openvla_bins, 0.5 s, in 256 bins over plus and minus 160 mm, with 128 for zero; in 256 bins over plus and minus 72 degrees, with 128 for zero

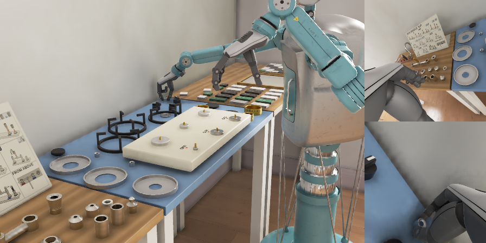R -84 -117 2217, 2 94 33, -98 -6 21, 6, tips 15 31 124, 16 61 126, 7 44 67. L 145 -101 1160, 2 94 33, 97 -9 22, 96, tips 15 12 123, 21 -106 124, 4 -106 125. Base. Camera 628, -2 -95 -33

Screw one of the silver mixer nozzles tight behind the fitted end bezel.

130 119 119 128 123 126 0 128 128 128 128 128 128 128 129 127 128 128 128 128 128 128 255 128 128 128 128 128 128 128 128 128 128 128 128
